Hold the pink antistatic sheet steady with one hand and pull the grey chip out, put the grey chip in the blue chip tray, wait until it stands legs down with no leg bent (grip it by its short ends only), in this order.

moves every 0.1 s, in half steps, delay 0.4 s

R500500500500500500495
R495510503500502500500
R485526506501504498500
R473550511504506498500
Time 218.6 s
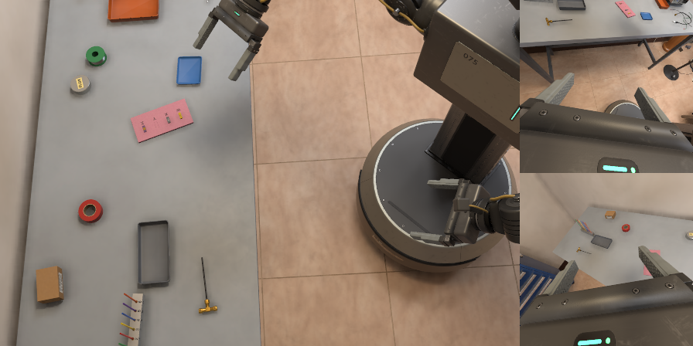C567 R452781429442555440434511574110e496754530 L560812354431566530538498592110e649783292

R462566515505508497500
R455580517505512497500
R449590520505514497500
R446594520508514496500
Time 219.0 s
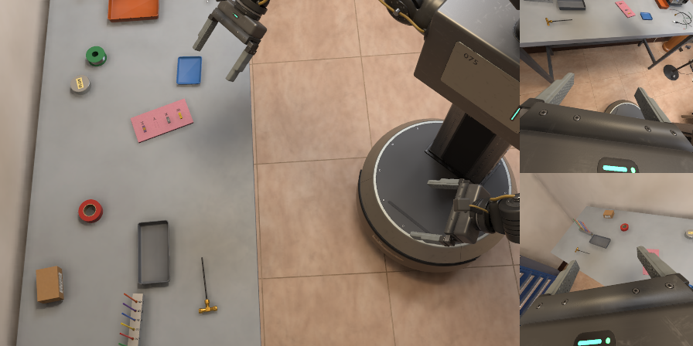C567 R450786430441556442436510576105e495757530 L560812354431566530538498592110e649783292

R445596522508512496500
R447596523508512496500
R448596522505514497500
R448594522505514497500
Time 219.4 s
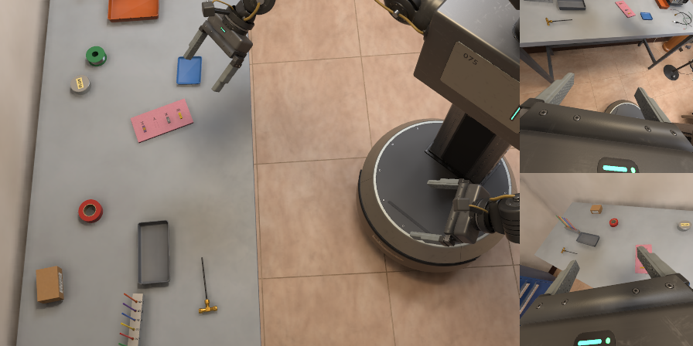C567 R440803434438560450442509581105e491765529 L560812354431566530538498592110e649783292

R448596522507514498500
R445594522508514496500
R446594520508514496500
R448594519505512497500
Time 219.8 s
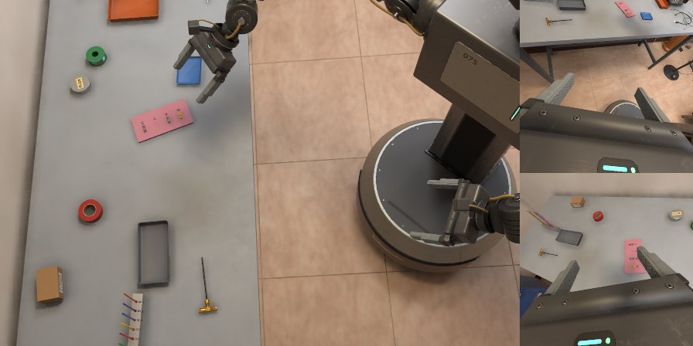C567 R429822438435564458450506586105e487770527 L560812354431566530538498592110e649783292

R448594519505512497500e473512457
R449590515505510497500
R451582509504508498500
R460566501503506500500
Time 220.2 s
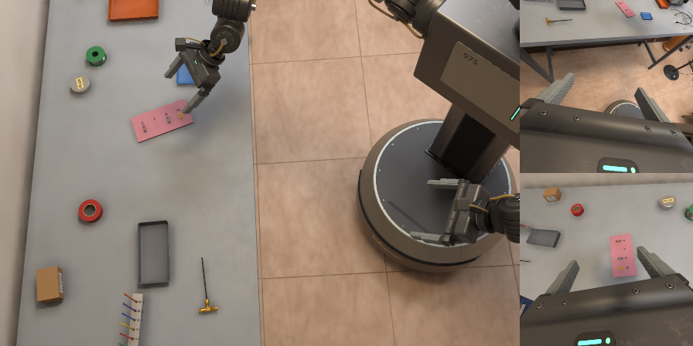C567 R419842442433567468459502591105e483770520 L560812354431566530538498592110e649783292

R468552494
R482532490
R492514494
hold
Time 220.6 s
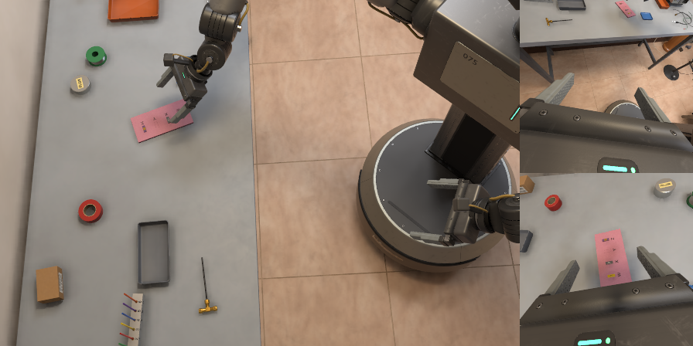C567 R409858445433570475464500593105e477773510 L560812354431566530538498592110e649783292

hold
hold
R500514500
R500528503
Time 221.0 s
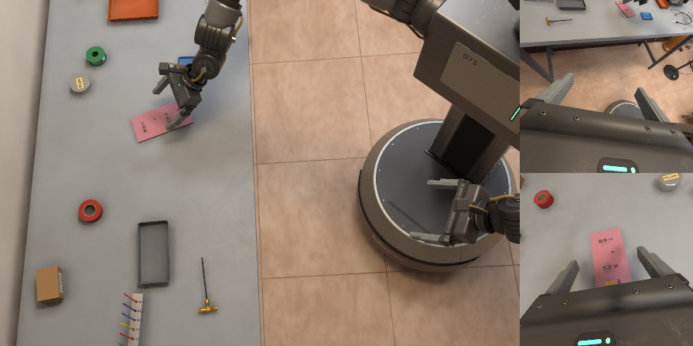C567 R406863443433570475465500594105e475774505 L560812354431566530538498592110e649783292

R500540503
R502542501
R501538498e491508474
R501530498e492502475
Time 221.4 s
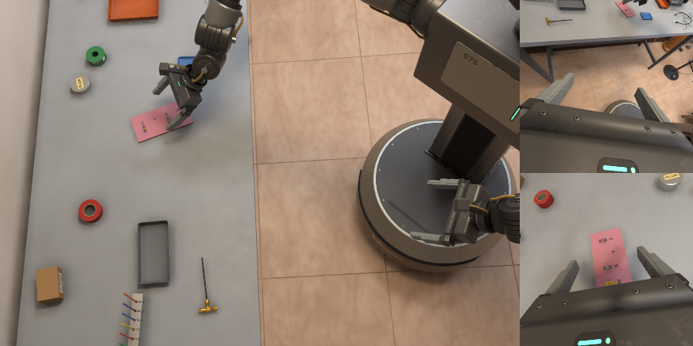C567 R406865444433569475465500594105e475775504 L560812354431566530538498592110e649783292

R500520500e494500479
R502516501
hold
hold
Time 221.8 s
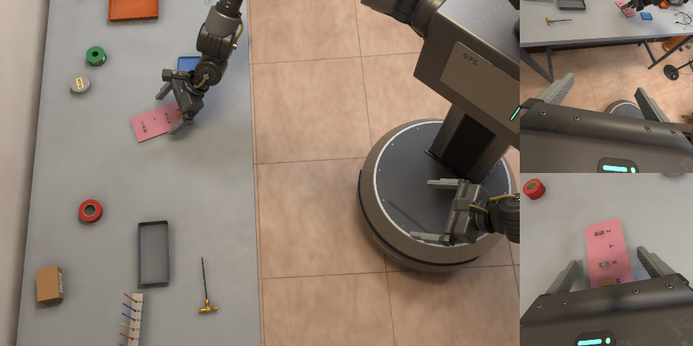C567 R406873444433570475465500594105e473777500 L560812354431566530538498592110e649783292

hold
R500500500500500500471
hold
hold
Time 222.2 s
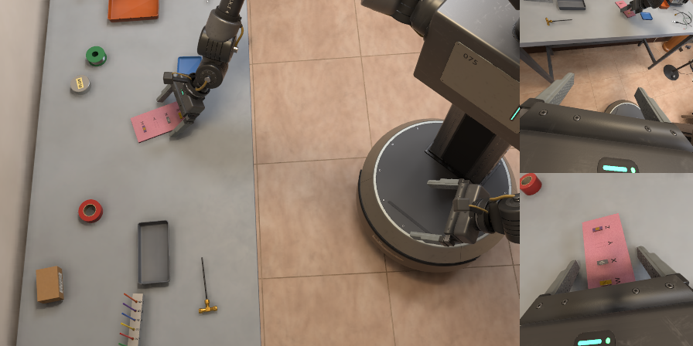C567 R406875444433569475465500594105e473777499 L560812354431566530538498592110e649783292

hold
hold
hold
hold
hold
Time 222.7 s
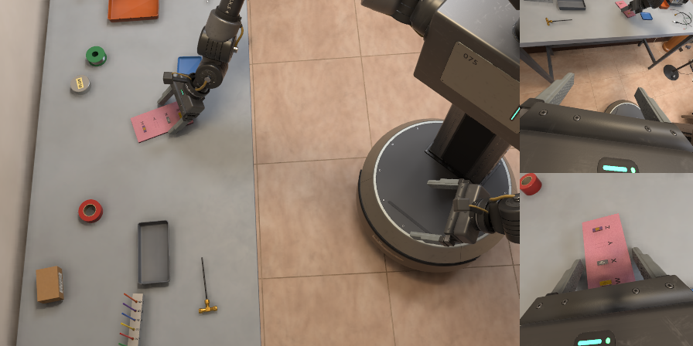C567 R406875444433569475465500594080e473777498 L560812354431566530538498592110e649783292

R505496494500496500500 L500500500500500500460
R510494488500492500500 L499502502500500500460
R519494480500486500500 L482510506500500500460
R527498473500480500500 L462520515500498503460
R535500464500472500500 L435532524500496503460
R541502456500468500500 L418542530502494504460
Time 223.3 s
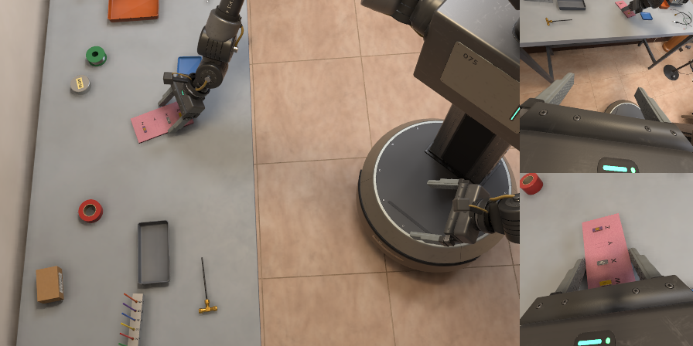C567 R407874443433569473462500593079e473777499 L560812354431566530538498592098e649783292

R547500450500464500500 L407548534501494506460
R551500449498462499500 L404552534501494506460
R555498447498460499500 L400552536501494506500
R555500450500460500500 L397550536501494506500
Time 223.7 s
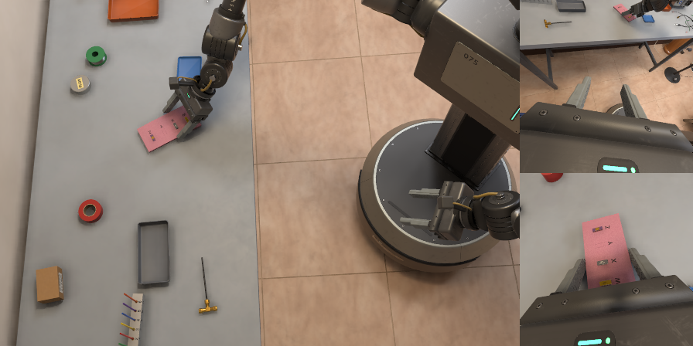C567 R414874436439569462447499585079e473777500 L549817358430565529537498593040e636788294

R554500448500460500500 L398552538499494507500
R554500448500462500500 L397552536501494508500
R554498448498462499500 L401552535502494507500e436550548
R555498450500460500500 L401550535502494507500e438550555
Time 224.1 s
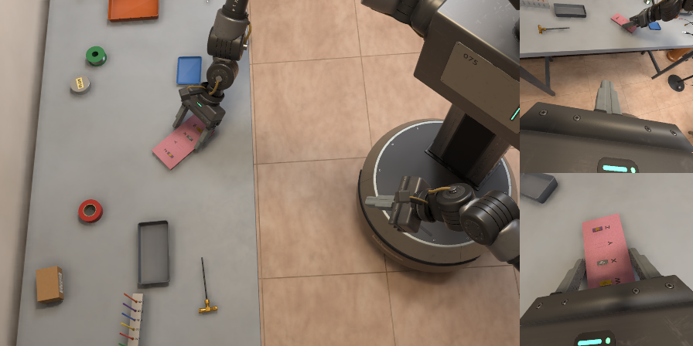C567 R424874426451570448427500568079e473776500 L529828365427563527533498594000e618799301

R555498450500460500500 L400552536499492507500e439548558
R555500452500462500500 L400552536499494507500
R555500452498462499500 L397552536501494506500
R555498452498460499500 L397552536502494507500
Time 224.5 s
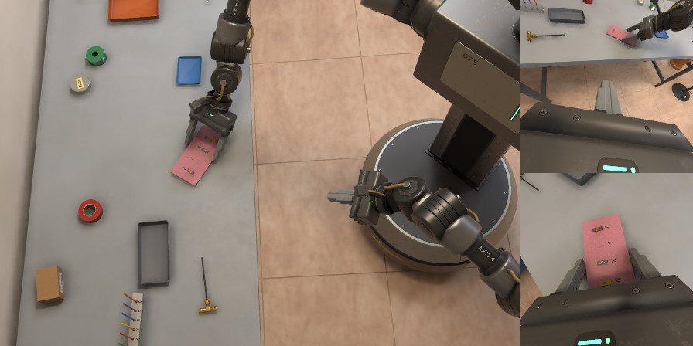C567 R435874415467570436411500546079e472776496 L509838373423559525530499595000e604809311

R551500454500462500500 L400552536502492507500
R546500460500466500500 L402552533501494508500
R542500465500472500500 L406556531501494506500
R533500473500478500500e497488456 L416556526501496506500
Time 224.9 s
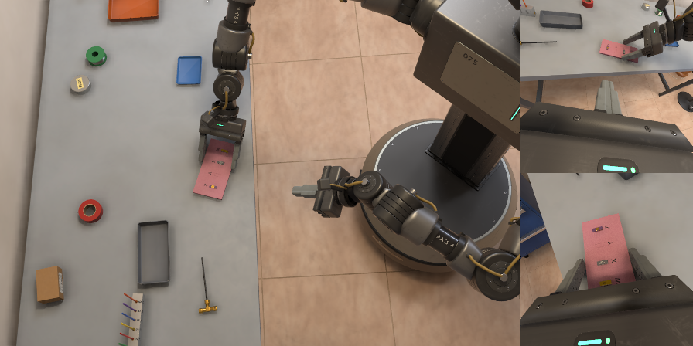C567 R446874406485569430402500521079e471775490 L489849380421557522526499596000e592817324

R524504481500484500500e499480442 L439550520
R514504486500488500500e500482440 L461544509
Re501490462 L480526502
L493510499499498502500
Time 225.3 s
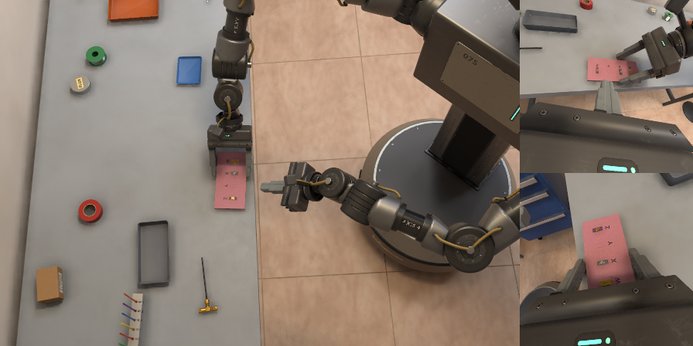C567 R454874399499570428400500501079e470774483 L470860386418554520523499597000e582822340

R502500501 L500498500
hold
hold
hold
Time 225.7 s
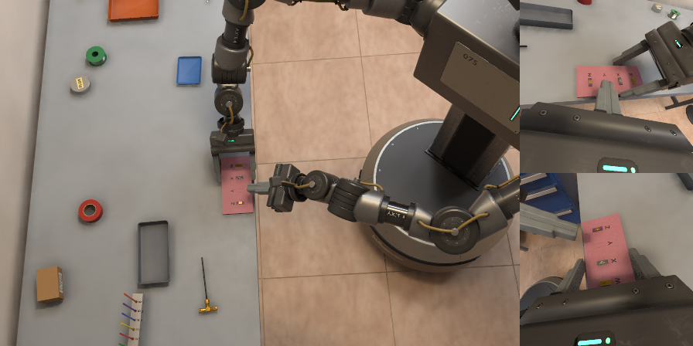C567 R456875397503570428400500496079e470772475 L465866388417553519522500597000e579824347

R500500500500500500514
R500500500500500500512
hold
hold
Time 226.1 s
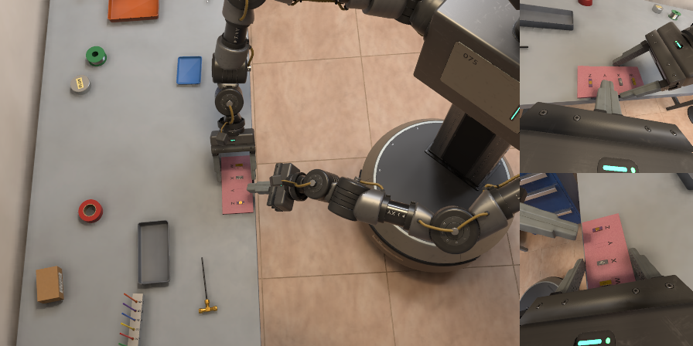C567 R456875397503569428400500496079e470772475 L465866388417553518522500598000e579824346

R500496500 L498502499
R502488501 L490510502
R503478500497500500500 L483520504
R508474499492500501500 L482528506
R514478499487500500500 L486530504
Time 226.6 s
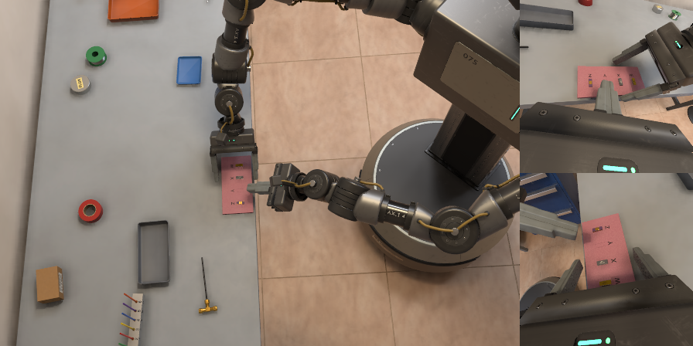C567 R456875397503569428400500496091e470772475 L465866388417553518522500598000e579824346

R511486499490500499500 L493526502
R506494499 L499518502
L501514498
L501512498
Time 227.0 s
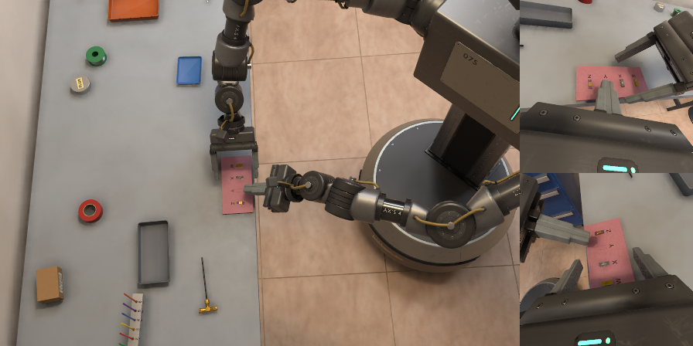C567 R457871397503567426400500496091e471770478 L462870388417553519522500598000e577825352

hold
hold
hold
hold
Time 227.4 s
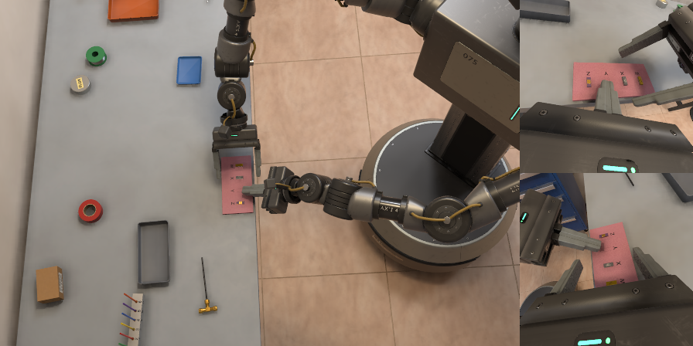C567 R458870397503564424400500496091e471771479 L461873389417552519522500598000e577826353

hold
R498506499500500500460
R497512497500500500460
R498514496500500500460
